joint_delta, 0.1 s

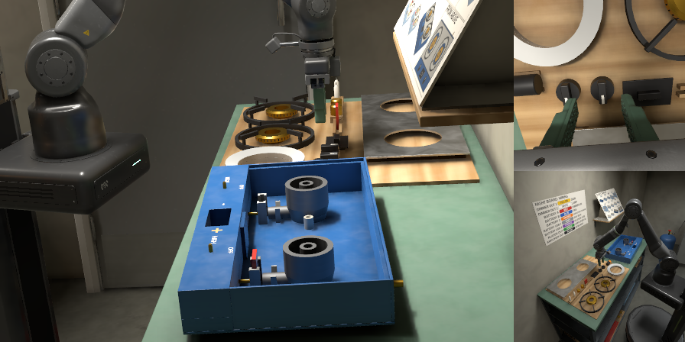R joints -31 44 86 0 49 16, 528 206 925, 0 0 -100, -26 96 -1, 47. Torso joints 499. Base. Camera 1037 -1394 1416, -36 87 -34, 93 35 -8

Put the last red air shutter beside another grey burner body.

R445519463504516552500 B500500500
